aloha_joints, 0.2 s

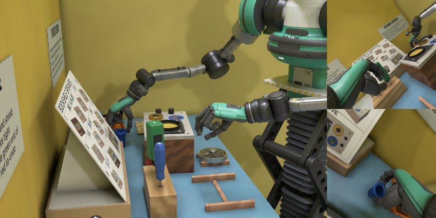R joints 8 41 -5 88 23 -59 31, 501 -442 70, 0 0 -100, 91 -40 0, 40, tips 15 19 124, 24 74 125, 6 75 125, -10 40 63, -22 39 57. L joints 51 55 -83 117 -17 -18 79, 451 16 190, 41 -42 -81, -56 58 -59, 10, tips 15 -34 125, 24 -60 126, 6 -59 126, -10 -40 66, -22 -39 60. Torso joints 373. Base. Camera 1107 858 593, -50 -81 -30, -85 53 -2
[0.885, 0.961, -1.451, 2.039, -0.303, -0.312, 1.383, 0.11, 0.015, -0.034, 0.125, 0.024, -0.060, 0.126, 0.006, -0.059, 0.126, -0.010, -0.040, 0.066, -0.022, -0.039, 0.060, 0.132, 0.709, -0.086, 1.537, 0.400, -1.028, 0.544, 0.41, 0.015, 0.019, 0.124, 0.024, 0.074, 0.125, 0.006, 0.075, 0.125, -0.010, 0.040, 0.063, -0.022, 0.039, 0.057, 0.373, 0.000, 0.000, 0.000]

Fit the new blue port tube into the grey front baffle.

[0.885, 0.961, -1.451, 2.038, -0.303, -0.312, 1.383, 0.11, 0.015, -0.034, 0.125, 0.024, -0.060, 0.126, 0.006, -0.059, 0.126, -0.010, -0.040, 0.066, -0.022, -0.039, 0.060, 0.132, 0.709, -0.085, 1.538, 0.400, -1.028, 0.544, 0.26, 0.016, 0.035, 0.121, 0.023, 0.064, 0.124, 0.006, 0.067, 0.123, -0.010, 0.040, 0.061, -0.021, 0.040, 0.055, 0.373, 0.000, 0.000, 0.000]
